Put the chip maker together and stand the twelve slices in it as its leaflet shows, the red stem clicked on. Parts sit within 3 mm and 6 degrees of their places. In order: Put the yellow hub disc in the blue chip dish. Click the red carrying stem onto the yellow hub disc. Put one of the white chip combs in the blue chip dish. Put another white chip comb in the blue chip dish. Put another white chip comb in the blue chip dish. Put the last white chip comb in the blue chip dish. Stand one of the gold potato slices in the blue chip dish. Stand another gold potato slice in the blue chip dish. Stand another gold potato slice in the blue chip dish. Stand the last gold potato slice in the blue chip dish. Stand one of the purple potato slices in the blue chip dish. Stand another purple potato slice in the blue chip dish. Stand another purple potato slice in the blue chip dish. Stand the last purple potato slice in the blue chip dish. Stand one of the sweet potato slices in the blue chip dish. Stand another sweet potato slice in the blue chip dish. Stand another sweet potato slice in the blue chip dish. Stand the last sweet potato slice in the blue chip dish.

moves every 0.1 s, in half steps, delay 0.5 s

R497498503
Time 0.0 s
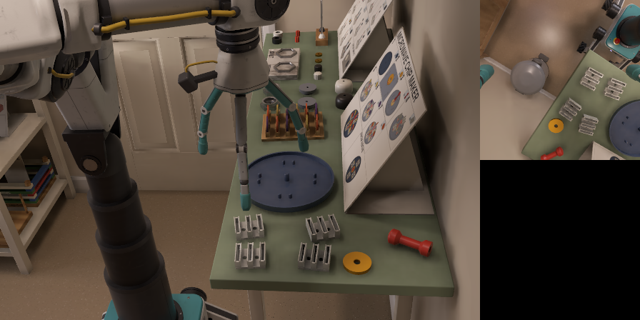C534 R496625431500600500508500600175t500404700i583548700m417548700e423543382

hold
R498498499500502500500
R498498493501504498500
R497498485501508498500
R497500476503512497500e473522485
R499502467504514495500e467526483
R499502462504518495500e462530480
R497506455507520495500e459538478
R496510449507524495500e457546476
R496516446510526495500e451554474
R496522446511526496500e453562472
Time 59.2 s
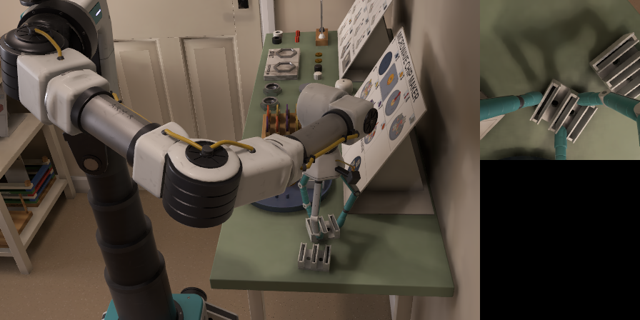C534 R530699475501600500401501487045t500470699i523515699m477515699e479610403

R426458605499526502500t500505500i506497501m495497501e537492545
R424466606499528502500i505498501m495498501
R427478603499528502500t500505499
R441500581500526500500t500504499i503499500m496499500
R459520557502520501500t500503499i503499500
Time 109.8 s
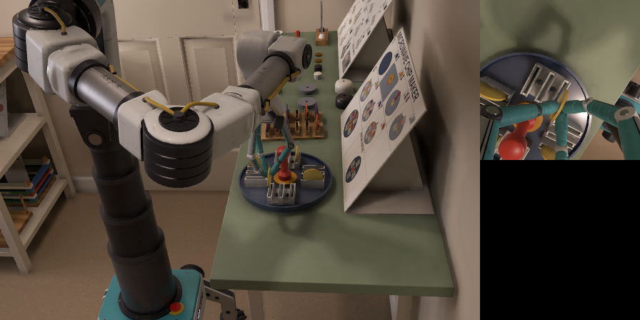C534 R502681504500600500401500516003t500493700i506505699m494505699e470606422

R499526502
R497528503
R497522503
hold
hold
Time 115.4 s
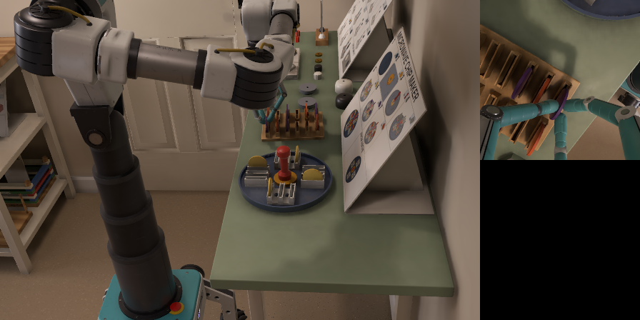C534 R502690577500600500400500506007t500491700i507505700m491506700e497615488

R491434479
R487422454
R479420424
R474422401500502500500
R472432386
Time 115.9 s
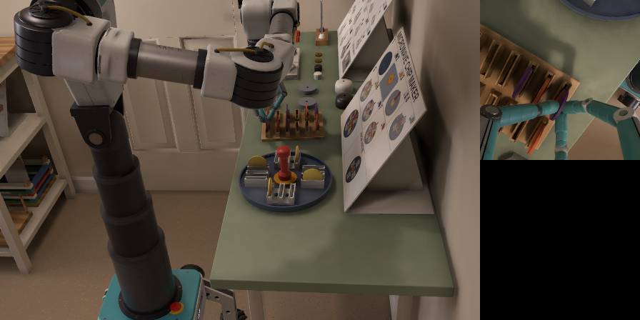C534 R502689577500600500400500506003t500493699i505505700m494505699e497614488

R477438377499502502500
R483450372
R492458369499504502500
R501468367i496494498
R513476366497504500500
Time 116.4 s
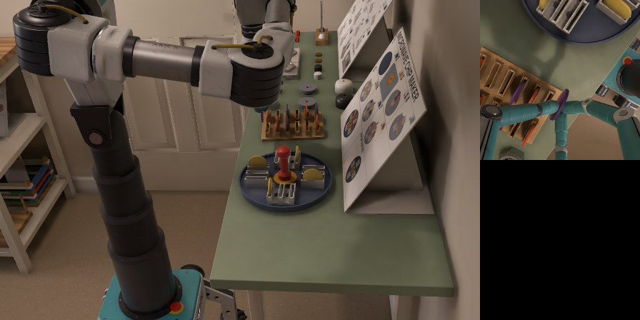C534 R499674565501600501400501507002t500492700i505505699m494505699e498608478

R523484366497504500500
R530492367
R537506368499504502500
R539524375499504502500
R535554392
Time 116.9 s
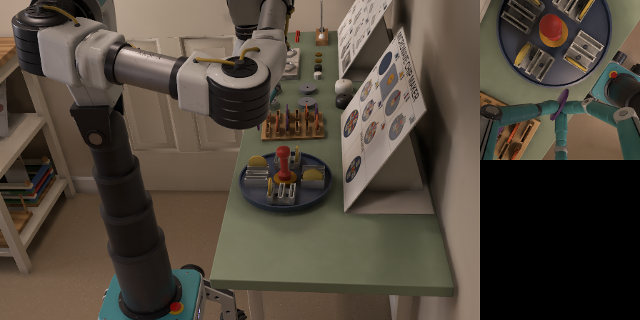C534 R497666539501600501400500509002t500492700i505505699m494505699e492603453

R528578416497504500500e440522438
R519586445498504499500
R510576469498504499500
R502550489
R500526497
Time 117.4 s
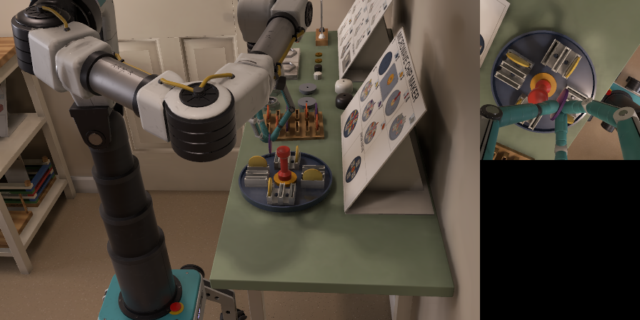C534 R504666513500600501401500512002t500492700i505505700m494505699e479601430

hold
hold
hold
hold
R499504504502504501500
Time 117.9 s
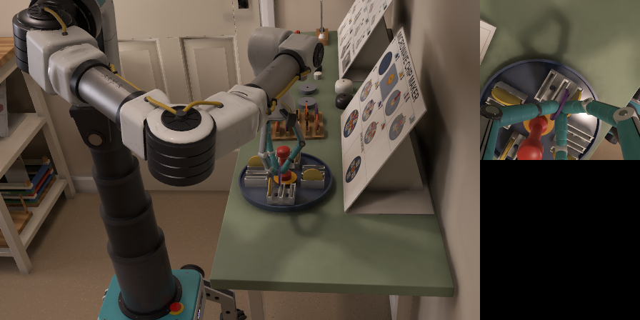C534 R508681503500600500401500514002t500492700i505505700m494505699e471606423

R500512503500506503500
R500518503500506503500
R500522503
R497524503
R497528503
R497522503
hold
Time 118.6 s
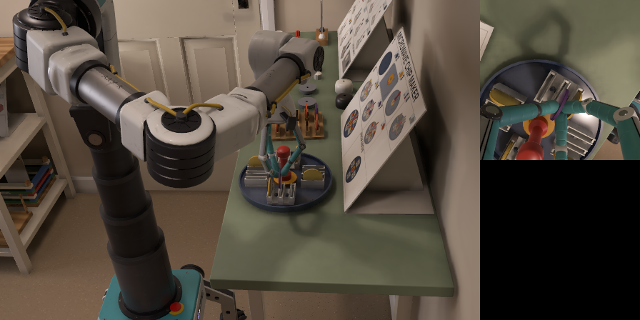C534 R508682503499600501401499516002t500492700i505505700m494505699e471607423

hold
hold
hold
Rt500504499i498497499m502497499
Rt500501500i500500501m500500501
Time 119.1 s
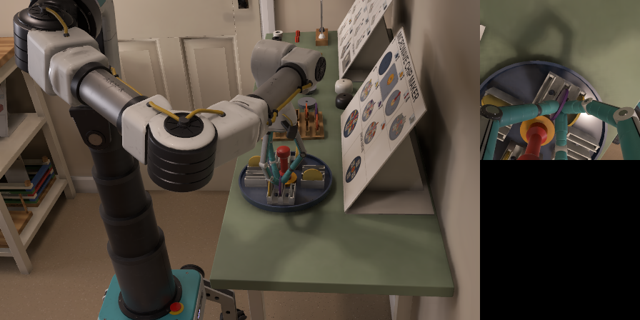C534 R508687503499600500402498517002t500492700i505505700m494505699e471610423

Rt500499500i501500500m499501500
Rt500498500i501501500m499501500
Rt500498499i502501499m498501499
Rt500498500i503501500m497501500
Rt500497500i504502500m497501500
Ri504501500m498500500
R499498502m498500501
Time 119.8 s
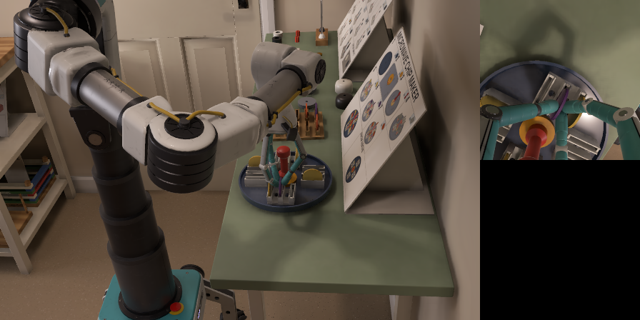C534 R508688504499600500402499517005t500491700i506506700m493506700e470610423

Ri501499500
R499486502m499500500
R499464502
R497436513t500499500i501500500m499500500
R495414533500498500500
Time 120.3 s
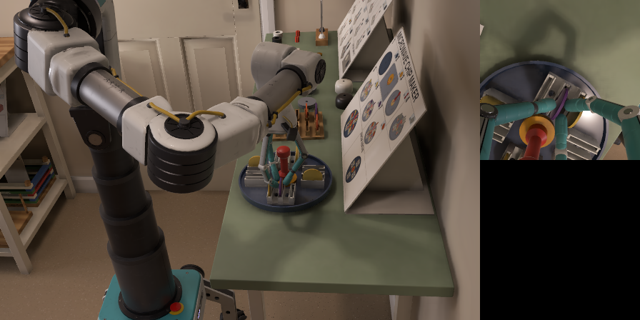C534 R508688503499600500402499517013t500487700i510508700m490507699e470610423

R493410563500496500500
R492418596
R490436618500496500500e573476581
R492454635500496500500
R495474641500496500500
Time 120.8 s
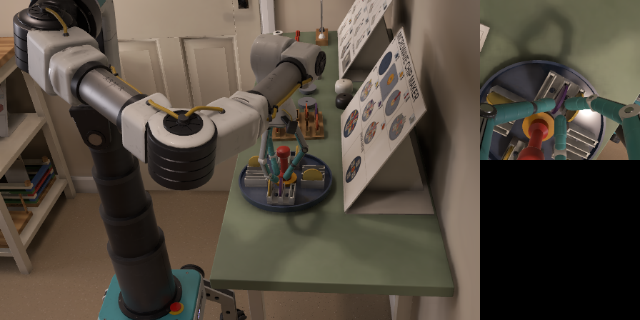C534 R508682504499600501402499517015t500486700i512507700m488507700e471608423

R498494643500496500500
R504510643
R508524641
R512534640501496498500
R519540638500496497500
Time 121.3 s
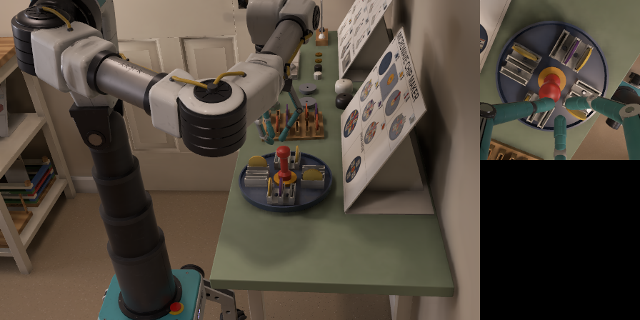C534 R507669523499600501401499515016t500486700i512507700m488507700e483603436

R526542636500494497500
R534540632500494497500
R536542615501494498500
R529542589501494498500
R520536557503494497500
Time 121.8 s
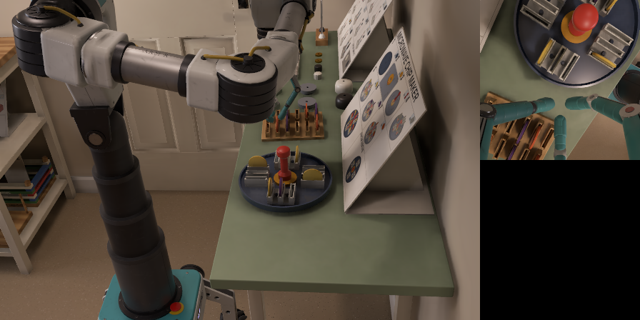C534 R508672551499600500401499512016t500486700i512507700m488507700e495605461

R511522530
R502510513
hold
hold
hold
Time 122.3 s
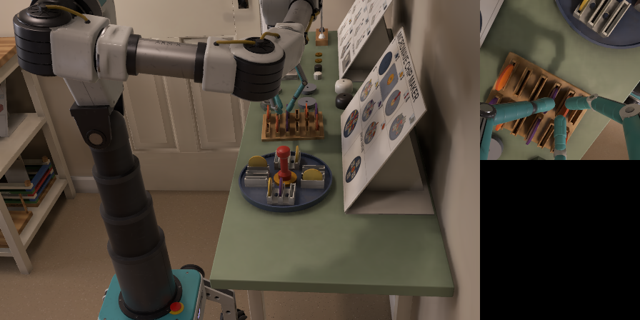C534 R514681574499600500400499509016t500486700i512507700m488507700e499609485

R497516503498500499500
R499534504
R499542504
R499536504
R499522502
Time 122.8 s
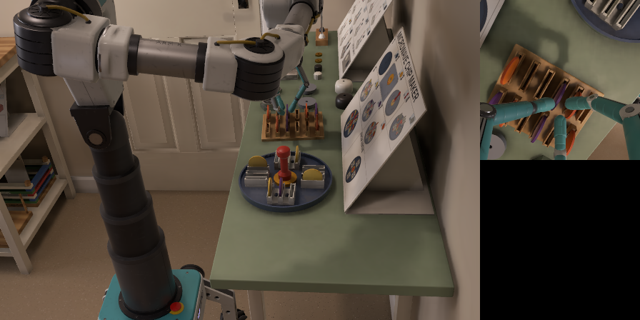C534 R515683576500600501400500507016t500486700i512507700m488507700e499610488

hold
hold
Rt500504500i497498500m503498500
Rt500506500i495497500m505497500
Rt500506500i495497500
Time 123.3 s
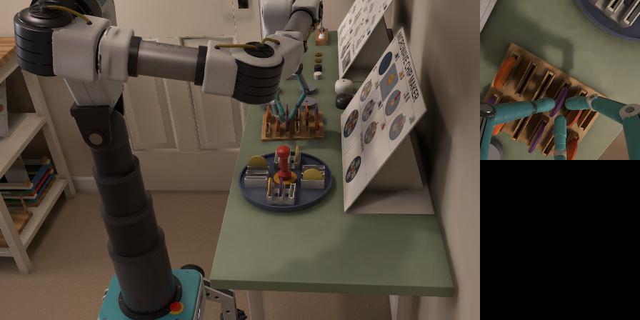C534 R515689576500600500400500507016t500486700i512507700m488507700e498612489

Rt500506500i495497500m505497500
Rt500501499i499500499m505497499
Rm506496499
Rt500507497i494495497m504496497
Rt500511497i491494497m505496497
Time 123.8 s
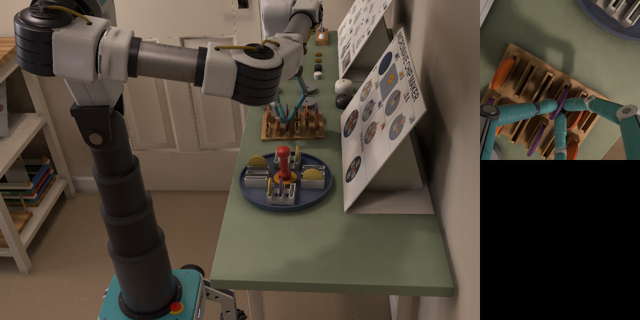C534 R515690576500600500400500507008t500490700i509505700m491505700e498613489

R497496503i492495498
R497480503t500508498i494495498m505494498
R498462499i494494497
R497452476i493494497m506494497
R495454448499504502500
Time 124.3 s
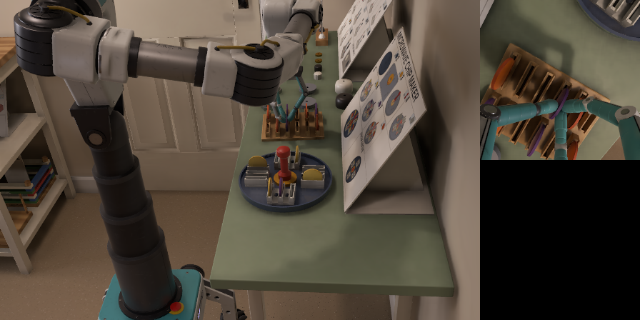C534 R515690576500600500400500507003t500491700i506504699m495504699e498613489

R492462414
R492472393499506502500
R491478379500506500500
R491480376500508500500
R491482376
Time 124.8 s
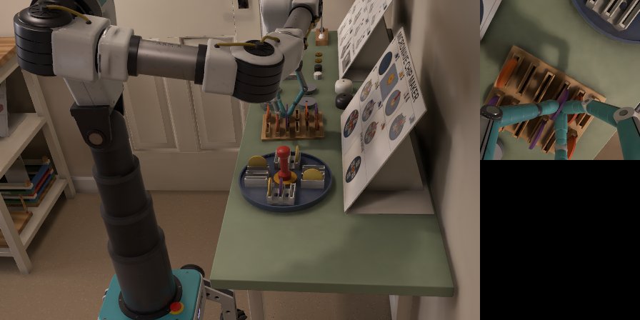C534 R515685575500600500400500507002t500492700i505505699m495505700e498611488

R490488383499506502500
R492500406497506500500
R493512431497506500500
R496514462
hold
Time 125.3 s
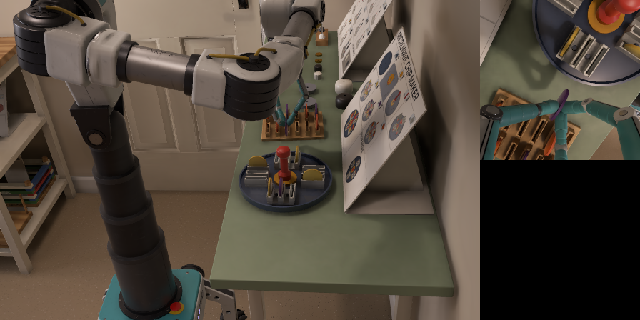C534 R514680553500600501401500511002t500492700i505505699m495505699e496608468

hold
hold
hold
R497506503
R496514502
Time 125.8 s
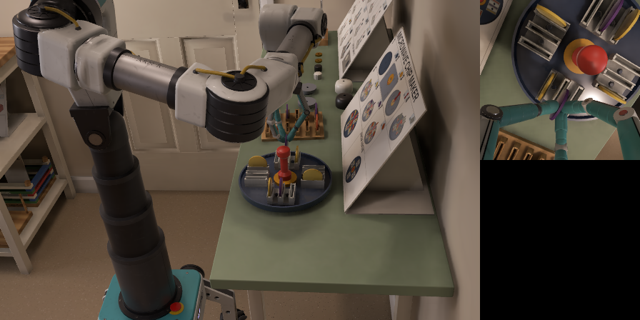C534 R513681537500600500401501515002t500492700i505505699m495505699e491608451

R496520502500498500500
R499524502
R499526502t500508497i495494497m506495497
R499528502
R499522502
hold
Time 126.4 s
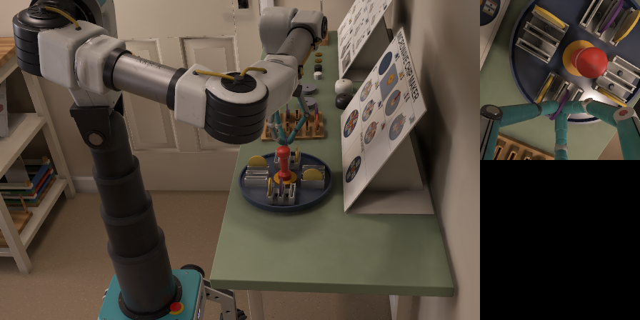C534 R513683536500600499401500515002t500492700i505505699m495505699e490609451

hold
R497500503
hold
hold
Rt500504499i497497499m503497499
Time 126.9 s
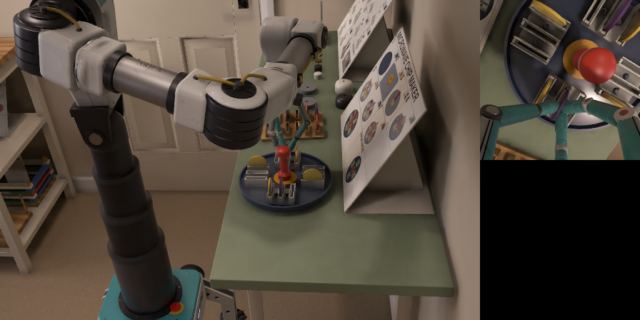C534 R513688536500600500401500514002t500492700i506505699m495505699e490611451

Rt500499500i500500501m500500501
Ri501500500m499500500
Rt500499500i501501500m499501500
Rt500499499i502501499m498501499
Rt500498500i503501500m497501500
Rt500496500i504501500m495501500
Rt500497500
Ri502500500
hold
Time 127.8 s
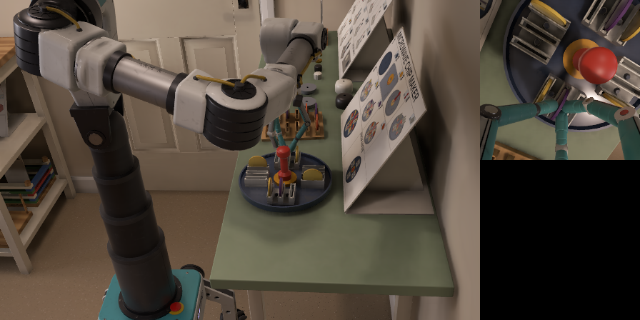C534 R513688536500600500401500514005t500490700i507506700m494506700e489612451

R497488503
R499468504
R499458526t500499500i501500500m499500500
R503462561500498500500
R504474596500496500500m499500500
R508484623500496500500
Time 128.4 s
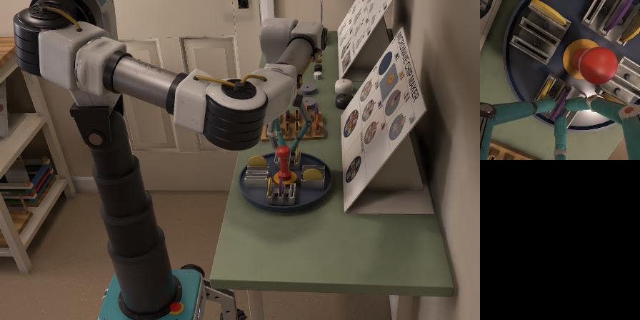C534 R513688536500600500401500514014t500486700i511507700m489507700e489612451

R506488634500496500500
R506490637500496500500
R506490637501496498500
R506492637501494498500
R506494634
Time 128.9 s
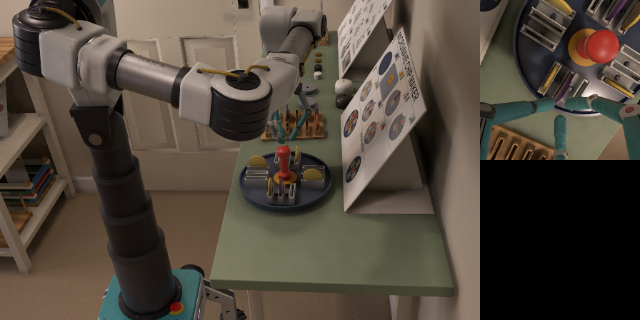C534 R514683543500600500401500513015t500485700i512507700m488507700e493609457

R504496633501494498500
R505502617
R503514592501496498500
R502518559
R499514531
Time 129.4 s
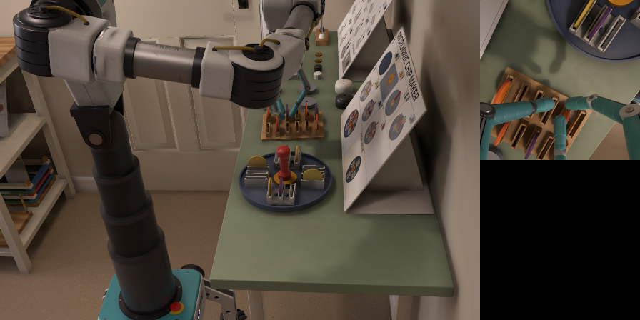C534 R515681569500600500401500510016t500485700i512507700m488507700e498609482

hold
hold
hold
hold
hold
